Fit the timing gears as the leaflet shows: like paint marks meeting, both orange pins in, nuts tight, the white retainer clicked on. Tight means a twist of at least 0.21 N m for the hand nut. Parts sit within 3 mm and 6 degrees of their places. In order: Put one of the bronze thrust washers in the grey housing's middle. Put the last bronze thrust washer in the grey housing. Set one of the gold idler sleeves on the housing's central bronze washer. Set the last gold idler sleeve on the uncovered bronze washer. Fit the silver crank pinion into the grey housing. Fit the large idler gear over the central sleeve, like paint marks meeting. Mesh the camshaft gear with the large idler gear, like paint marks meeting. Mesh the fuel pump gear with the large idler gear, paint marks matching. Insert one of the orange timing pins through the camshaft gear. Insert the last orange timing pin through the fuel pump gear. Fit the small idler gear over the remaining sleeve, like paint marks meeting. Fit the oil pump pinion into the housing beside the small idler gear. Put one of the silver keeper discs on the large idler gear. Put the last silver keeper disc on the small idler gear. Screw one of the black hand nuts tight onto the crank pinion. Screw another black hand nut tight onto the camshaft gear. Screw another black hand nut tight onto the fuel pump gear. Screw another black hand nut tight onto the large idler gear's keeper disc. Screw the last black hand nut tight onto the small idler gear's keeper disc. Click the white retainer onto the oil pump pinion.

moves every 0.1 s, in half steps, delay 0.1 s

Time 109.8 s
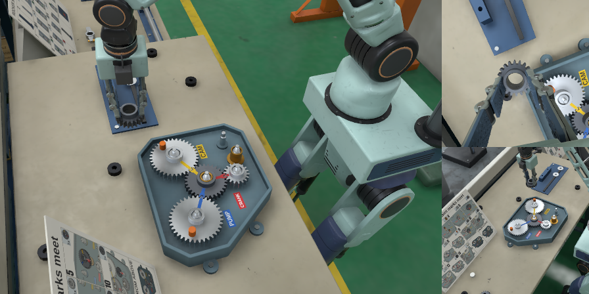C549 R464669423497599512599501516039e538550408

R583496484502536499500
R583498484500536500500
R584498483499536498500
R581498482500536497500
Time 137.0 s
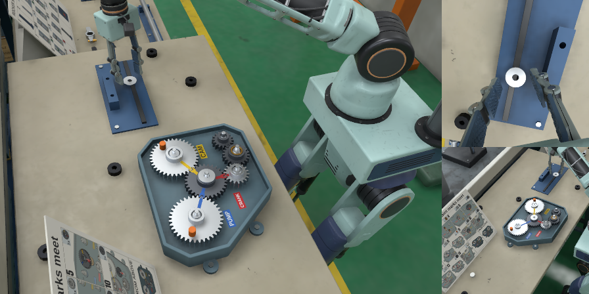C549 R451693481509599491430500428053e506590434

R502516499
hold
hold
hold
R500500500500500500472
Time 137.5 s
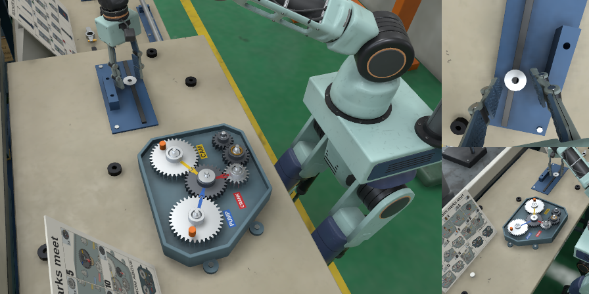C549 R451696481508599491430500428053e505591434

hold
hold
hold
hold
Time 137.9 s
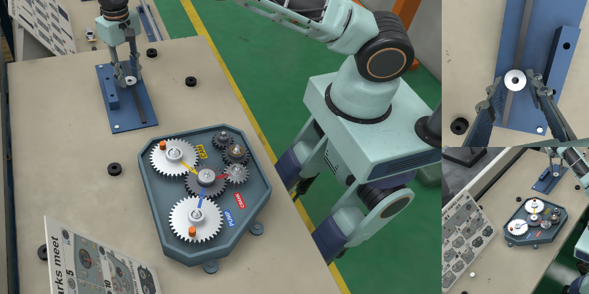C549 R451696481508599491430500428037e505591434

hold
hold
hold
R500474500
R498444501
